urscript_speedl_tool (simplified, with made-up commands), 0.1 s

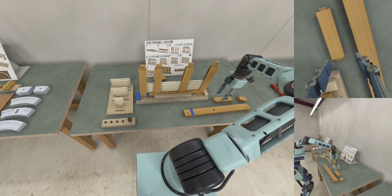R 534 631 510, -2 100 1, 5 1 -100, 58. Base. Camera 726, 0 79 61, 100 0 0

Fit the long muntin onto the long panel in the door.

speedl(in_tool([0.176, -0.047, 0.076, 0.00, 0.00, 0.00]), a=5)
rq_move(148)
set_base([0.000, 0.000, 0.00])
